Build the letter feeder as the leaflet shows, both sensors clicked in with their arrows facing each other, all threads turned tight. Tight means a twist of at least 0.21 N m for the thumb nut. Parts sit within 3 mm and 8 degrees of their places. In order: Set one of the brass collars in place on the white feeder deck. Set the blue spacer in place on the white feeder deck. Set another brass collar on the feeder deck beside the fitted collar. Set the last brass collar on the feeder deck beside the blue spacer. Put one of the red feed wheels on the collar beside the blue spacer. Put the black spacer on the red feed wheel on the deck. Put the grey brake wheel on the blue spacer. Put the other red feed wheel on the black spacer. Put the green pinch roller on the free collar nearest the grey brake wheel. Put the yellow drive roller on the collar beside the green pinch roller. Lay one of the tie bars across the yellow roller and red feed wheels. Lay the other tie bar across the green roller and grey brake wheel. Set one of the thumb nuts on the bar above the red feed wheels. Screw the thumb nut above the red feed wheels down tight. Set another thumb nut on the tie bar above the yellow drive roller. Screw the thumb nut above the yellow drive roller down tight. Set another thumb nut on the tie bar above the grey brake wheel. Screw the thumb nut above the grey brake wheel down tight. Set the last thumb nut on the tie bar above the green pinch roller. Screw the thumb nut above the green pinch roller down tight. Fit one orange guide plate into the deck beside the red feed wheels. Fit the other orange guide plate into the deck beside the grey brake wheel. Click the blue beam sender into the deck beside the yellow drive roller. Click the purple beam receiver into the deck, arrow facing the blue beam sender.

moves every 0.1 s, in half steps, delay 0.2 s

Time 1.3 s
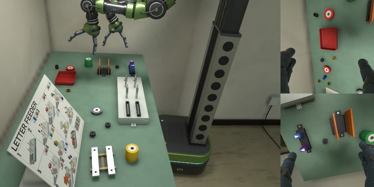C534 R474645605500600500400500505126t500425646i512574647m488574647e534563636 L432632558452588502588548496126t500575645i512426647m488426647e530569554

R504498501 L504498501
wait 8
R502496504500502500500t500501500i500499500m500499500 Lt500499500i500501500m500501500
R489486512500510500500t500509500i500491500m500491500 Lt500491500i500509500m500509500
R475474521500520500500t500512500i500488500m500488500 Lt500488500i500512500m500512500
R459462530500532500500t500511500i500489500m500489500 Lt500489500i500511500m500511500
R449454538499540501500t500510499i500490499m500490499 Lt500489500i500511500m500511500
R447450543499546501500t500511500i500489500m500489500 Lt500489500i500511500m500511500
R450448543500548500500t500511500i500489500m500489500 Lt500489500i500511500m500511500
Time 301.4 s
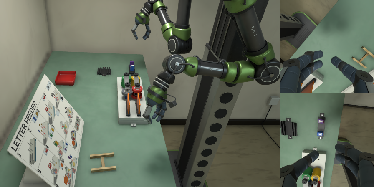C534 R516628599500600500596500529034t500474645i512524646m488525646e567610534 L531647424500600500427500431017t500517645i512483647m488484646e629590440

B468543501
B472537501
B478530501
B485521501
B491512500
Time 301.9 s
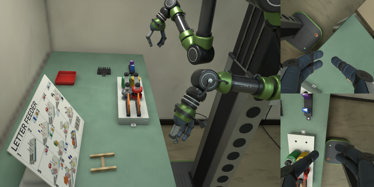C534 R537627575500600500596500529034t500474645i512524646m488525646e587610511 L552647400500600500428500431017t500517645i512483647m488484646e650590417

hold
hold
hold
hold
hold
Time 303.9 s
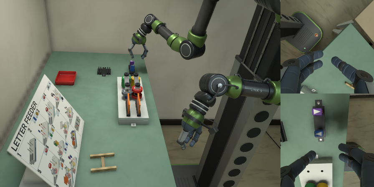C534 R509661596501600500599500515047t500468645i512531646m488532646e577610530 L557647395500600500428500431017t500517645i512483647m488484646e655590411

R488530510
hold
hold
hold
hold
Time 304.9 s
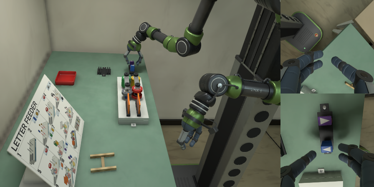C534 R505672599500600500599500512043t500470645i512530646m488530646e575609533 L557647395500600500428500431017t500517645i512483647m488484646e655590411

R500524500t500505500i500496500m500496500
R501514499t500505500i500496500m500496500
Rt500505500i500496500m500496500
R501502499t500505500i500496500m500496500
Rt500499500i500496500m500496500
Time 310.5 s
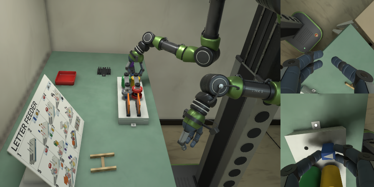C534 R508672558498600490600503507022t500482644i512521645m488521646e594610512 L557647395500600500428500431017t500517645i512483647m488484646e655590411

R500496500
R500492500
R500490500
hold
hold
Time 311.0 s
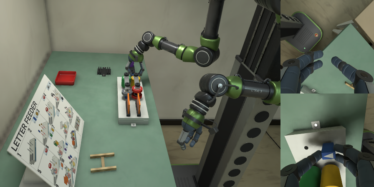C534 R508671558499599490600502507022t500483644i512521646m488522647e594610512 L557647395500600500428500431017t500517645i512483647m488484646e655590411

hold
R500494500t500512496i500490497m500489497
R499496501t500500499i500499500m500499500
Rt500499500i500501500m500501500
R500496500t500497500i500502500m500502500
R500496500t500496500i500503499m500503499
R501494501t500490500i500508499m500507499
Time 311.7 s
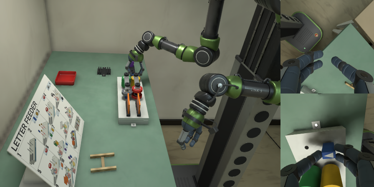C534 R508671558498600490600502507026t500481644i512523647m488524647e594610512 L557647395500600500428500431017t500517645i512483647m488484646e655590411

R501480511t500489501i500509500m500508499
R500466527503498500500t500491501i500506501m500506500
R496470561506498500500m500502500
R493488591510498498500
R491504611513498498500i500499500
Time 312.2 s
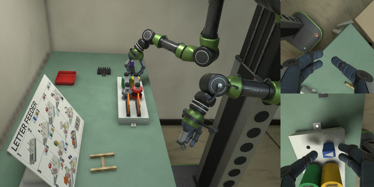C534 R508667561498600491600502507046t500469645i512532647m488532647e592611513 L557647395500600500428500431017t500517645i512483647m488484646e655590411

R488510619513498498500t500499501
R490512621510498498500
R490512621507498498500t500499500
R490512621506498500500
R491510619
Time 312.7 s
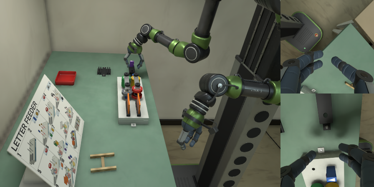C534 R506668583499600498600501509047t500468646i512532647m488532647e582611522 L557647395500600500428500431017t500517645i512483647m488484646e655590411

R492510615503498500500
R493508605
R494506584500498500500
R496504558
hold
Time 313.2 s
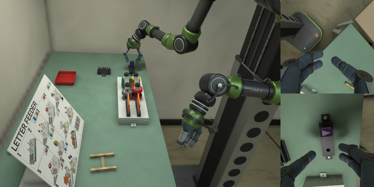C534 R503671610500600500599500510047t500467645i512532647m488532647e569606543 L557647395500600500428500431017t500517645i512483647m488484646e655590411

R501498511
hold
R501498499
hold
hold
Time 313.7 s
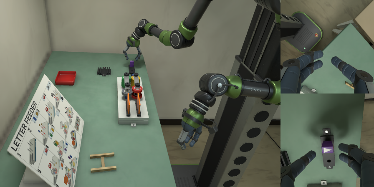C534 R503671616500600500599500511047t500467645i512532647m488532647e568605546 L557647395500600500428500431017t500517645i512483647m488484646e655590411

hold
R501510499t500504500i500495500m500496500
R503522497t500505500m500495500
R503530497i500495500m500495500
R501530499t500505500i500494500m500495500
R501522499t500505500i500495500m500495500
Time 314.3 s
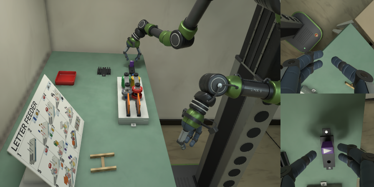C534 R503674616500600500599500511040t500471645i512528647m488528647e567605546 L557647395500600500428500431017t500517645i512483647m488484646e655590411

R500514500t500505500i500494500m500495500
Rt500505500i500494500m500495500
R501502499t500505500i500495500m500495500
Rt500505500i500494500m500495500
R501494496t500499500i500499500m500498500
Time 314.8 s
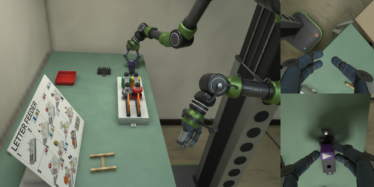C534 R503678616500600500599500511027t500478645i512520647m488522647e567605547 L557647395500600500428500431017t500517645i512483647m488484646e655590411

R499472486t500509497i500492497m500493498
R496452472t500519492i500485494m500486495
R492450438t500527487i500479491m500480492
R487460404t500525488
R485472380i500487495m500476490
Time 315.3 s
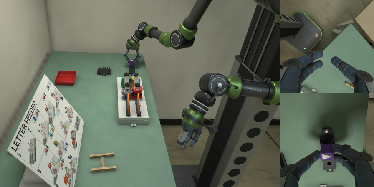C534 R503673613500600500599500511020t500481644i512516646m488520647e569606543 L557647395500600500428500431017t500517645i512483647m488484646e655590411

R482476372500502500500t500520491i500493497m500473488
R483480371i500493498m500472488
R482480372
R482482372500500500500
R482482372
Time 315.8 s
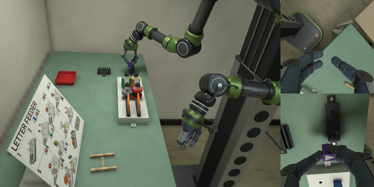C534 R499668590500600500600500510014t500484643i512509644m488522647e576610529 L557647395500600500428500431017t500517645i512483647m488484646e655590411

R483482373
R485486383
R489502411
R493518445
R496518475
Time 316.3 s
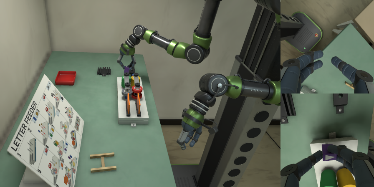C534 R495664563500600501600500510014t500484643i512509644m488522647e585611519 L557647395500600500428500431017t500517645i512483647m488484646e655590411

R498512490
hold
Rt500520492i500494498m500471487
hold
hold
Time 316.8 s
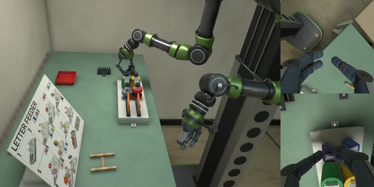C534 R494667556500600500600500510014t500484643i512509644m488522647e588611517 L557647395500600500428500431017t500517645i512483647m488484646e655590411

R500498500499498499500
R499498501497496494500
R497498503495494493500
R497498503495492490500
R496498502495492490500
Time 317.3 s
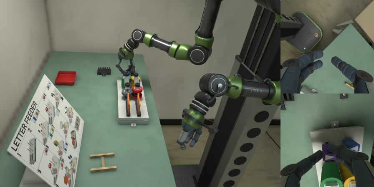C534 R494667556502600499599498511014t500484643i512509644m488522647e586611518 L557647395500600500428500431017t500517645i512483647m488484646e655590411

R497500500495492490500
R497500500497494492500
R499498501497494492500
R499502501t500519491i500495498m500470485
R500504500
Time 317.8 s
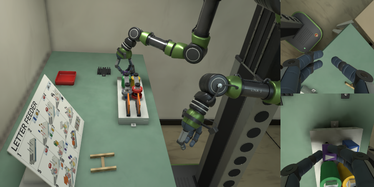C534 R493667557509600496598492517014t500484643i512509644m488522647e581611521 L557647395500600500428500431017t500517645i512483647m488484646e655590411

R500510500
R501514499
R501518499
R501518499
R500512500
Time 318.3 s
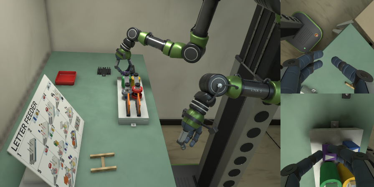C534 R493668557510599496598490518014t500484643i512509644m488522647e580611521 L557647395500600500428500431017t500517645i512483647m488484646e655590411

hold
Ri500496499
R503500500
hold
hold
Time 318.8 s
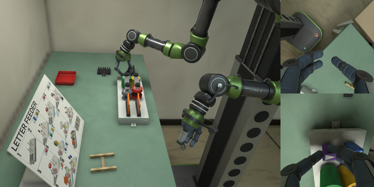C534 R493671557510599496598490518014t500484643i512510644m488522647e580611521 L557647395500600500428500431017t500517645i512483647m488484646e655590411

hold
R501508499
R501516499
R501522499
R503522500
R503524500t500518492i500496499m500471486
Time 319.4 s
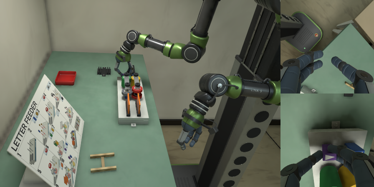C534 R493672557510599496598491518014t500484643i512510645m488522647e580611521 L557647395500600500428500431017t500517645i512483647m488484646e655590411

Rt500520491i500488494m500477492
hold
hold
R504512498
R504504498
R504496498
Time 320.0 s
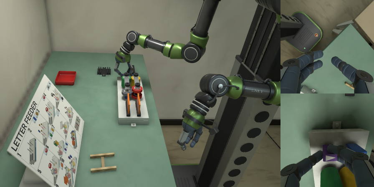C534 R492673557510599496598491518014t500485642i512509644m488523646e580611522 L557647395500600500428500431017t500517645i512483647m488484646e655590411

R504492498
R504490498
hold
hold
hold
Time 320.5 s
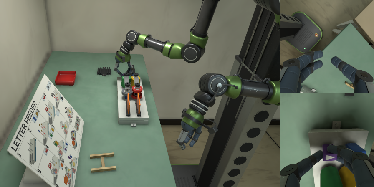C534 R493672557511599495598490518014t500485643i512508644m488523646e580611522 L556647395500600500428500431017t500517645i512483647m488484646e655590411

R503492500t500511496i500495498m500488497
Rt500501500i500501500m500501500
R503494503t500499500i500502500m500502500
Rt500498500i500503500m500503500
R503496503t500497500i500504500m500503500
Rt500493500i500513501m500506499
Rt500491501i500518502m500503500
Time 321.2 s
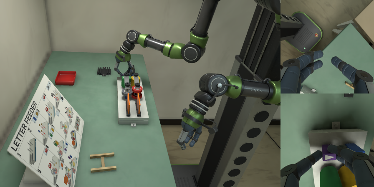C534 R493672557510599496598490518020t500481644i512510644m488525647e580611522 L557647395500600500428500431017t500517645i512483647m488484646e655590411

Ri500514502m500500499
Rt500496501m500498500
hold
R500498500
hold
hold
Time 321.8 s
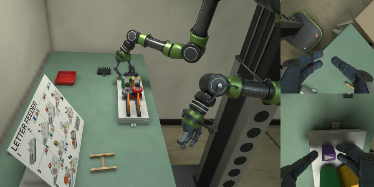C534 R493671557510599496598490518038t500472645i512527646m488527646e580611522 L557647395500600500428500431017t500517645i512483647m488484646e655590411

hold
Rt500491500i500509500m500509500
R503492500t500484500i500516500m500516500
R504466501
R510438504500500503500i500510500
R523410507502500504500
R539392511503500508500
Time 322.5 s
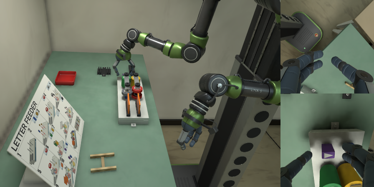C534 R493667558510599496598491518067t500457645i512541646m488541647e580611521 L557647395500600500428500431017t500517645i512483647m488484646e655590411

R547382516505502510500
R555380517505502510500
R562384521505502510500
R572394525503502508500
R583412530503502506500
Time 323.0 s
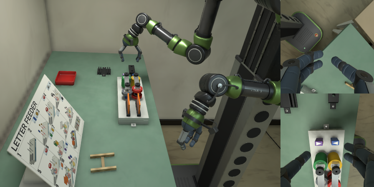C534 R503642561502600499598498517069t500456645i512543646m488542646e587611518 L557647395500600500428500431017t500517645i512483647m488484646e655590411

R588430531
R576454526500502500500
R556472522
R535488513
hold
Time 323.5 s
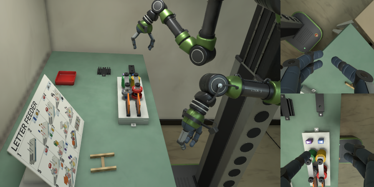C534 R519628567499600500599501516069t500456645i512543646m488542646e590611514 L557647395500600500428500431017t500517645i512483647m488484646e655590411

hold
hold
hold
hold
hold
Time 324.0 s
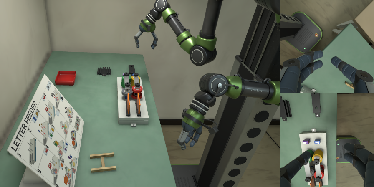C534 R521628568500600500599500516069t500456645i512543646m488542646e590611514 L557647395500600500428500431017t500517645i512483647m488484646e655590411

hold
hold
hold
hold
hold
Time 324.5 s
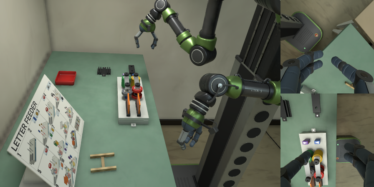C534 R521628568500600500599500516069t500456645i512543646m488542646e590611514 L557647395500600500428500431017t500517645i512483647m488484646e655590411

done
